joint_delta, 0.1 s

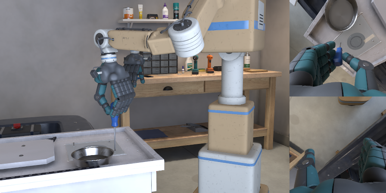R joints 51 12 46 14 -95 -84, 661 -242 187, 0 0 -100, 0 100 0, 156, tips 0 -96 181, 43 93 184, 14 93 184, -14 93 184, -43 93 184. L joints -4 53 104 55 -98 -169, 342 492 176, -8 -2 -100, 100 2 -8, 19, tips 0 28 179, 43 -18 183, 14 -18 183, -14 -18 183, -43 -18 183. Torso joints 687. Camera -326 1503 415, 46 -87 -16, -88 -47 -2

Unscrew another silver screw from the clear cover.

L498500498502503526485t500480493i500509497m500512495r500512495l500509497
